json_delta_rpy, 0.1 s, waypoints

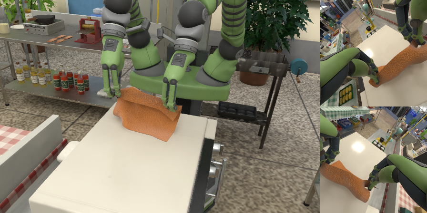R 748 -70 377, -10 -1 -100, 99 8 -10, 1, tips 15 30 146, 24 45 145, 6 46 144. L 728 93 355, -10 1 -100, -99 6 10, 1, tips 14 -29 146, 24 -45 145, 6 -46 144. Camera 1397 217 722, -85 -20 -48, -26 97 5

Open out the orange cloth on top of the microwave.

{"right": {"position": {"x": -11.0, "y": 0.7, "z": 27.4}, "grip": 0.00, "thumb": {"thumb_x": 1.0, "thumb_y": 13.4, "thumb_z": -0.9}, "index": {"index_x": -3.1, "index_y": -9.3, "index_z": -5.0}, "middle": {"middle_x": -0.4, "middle_y": -4.8, "middle_z": -2.6}}, "left": {"position": {"x": -7.0, "y": 1.3, "z": 26.4}, "grip": 0.00, "thumb": {"thumb_x": 1.3, "thumb_y": -14.2, "thumb_z": -0.9}, "index": {"index_x": -3.0, "index_y": 9.2, "index_z": -4.1}, "middle": {"middle_x": 0.5, "middle_y": 4.8, "middle_z": -2.1}}}
